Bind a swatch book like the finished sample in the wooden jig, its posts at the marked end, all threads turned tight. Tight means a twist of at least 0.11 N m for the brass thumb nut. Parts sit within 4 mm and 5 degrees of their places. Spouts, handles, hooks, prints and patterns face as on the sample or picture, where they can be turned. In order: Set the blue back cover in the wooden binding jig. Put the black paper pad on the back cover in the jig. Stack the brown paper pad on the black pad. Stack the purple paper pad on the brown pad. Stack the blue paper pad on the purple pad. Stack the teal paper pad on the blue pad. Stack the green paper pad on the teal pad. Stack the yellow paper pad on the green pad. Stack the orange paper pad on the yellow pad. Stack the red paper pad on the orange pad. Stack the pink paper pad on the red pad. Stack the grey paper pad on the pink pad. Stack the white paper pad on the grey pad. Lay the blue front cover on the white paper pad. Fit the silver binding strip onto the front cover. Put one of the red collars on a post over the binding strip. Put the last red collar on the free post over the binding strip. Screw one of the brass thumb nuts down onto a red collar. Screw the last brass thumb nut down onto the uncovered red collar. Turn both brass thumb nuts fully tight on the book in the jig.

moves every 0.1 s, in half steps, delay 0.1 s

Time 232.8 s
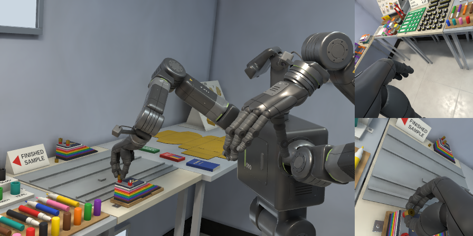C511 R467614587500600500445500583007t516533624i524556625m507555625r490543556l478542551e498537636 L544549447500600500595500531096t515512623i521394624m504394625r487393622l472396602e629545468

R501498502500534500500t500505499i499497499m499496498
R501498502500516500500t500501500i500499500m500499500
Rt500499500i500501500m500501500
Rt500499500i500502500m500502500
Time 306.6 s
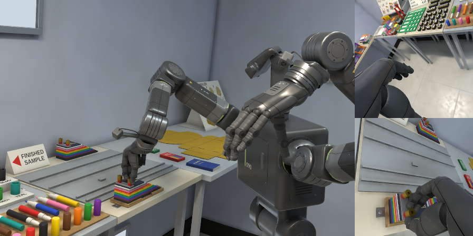C511 R476614582500600500455499589014t514531624i524560625m506560625r490543556l478542551e498539631 L544549447500600500595500531096t515512623i521394624m504394625r487393622l472396602e629545468

Ri500501500m500501500
Rt500501500i500503500m500503500r500499502l500499501
Rt500499500r500498506l501498505
Rr500498505l500498504
Rt500499501r500498507
R501498502500498500500l501498503
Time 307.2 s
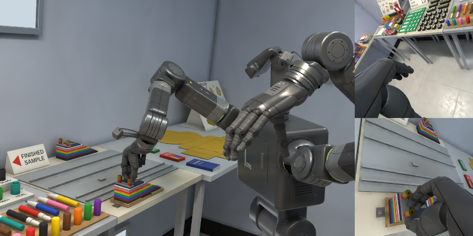C511 R476614582500600500454499589017t514531624i524562625m506563625r490541561l478540555e498539631 L544549447500600500595500531096t515512623i521394624m504394625r487393622l472396602e629545468

R501498502500488500500r500500505l501499503
R502498504500474500500r500500502
R502498504500454500500e503488525
R502498504500434500500l500500501
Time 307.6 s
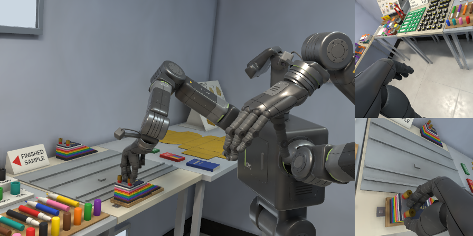C511 R476614582500600501444499583017t514531625i524562625m506563625r490540566l479538558e498537634 L544549447500600500595500531096t515512623i521394624m504394625r487393622l472396602e629545468

R500498504500414500500e505482560
R501498502497400499500r500500501
R502498504497390499500l500501501e503500597
R501500502498388501500
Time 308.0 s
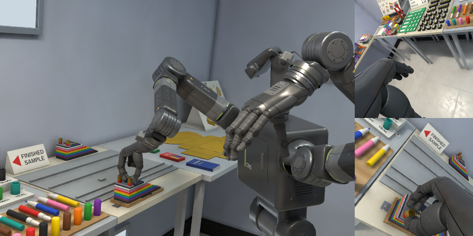C511 R476614582500600500406500535016t514531625i524562625m506562625r490540566l479538559e498536649 L544549447500600500595500531096t515512623i521394624m504394625r487393622l472396602e629545468

R499502503500388500500e505524609
R499502503500390500500
R499498503500396500500
R499498503499402498500e510538580
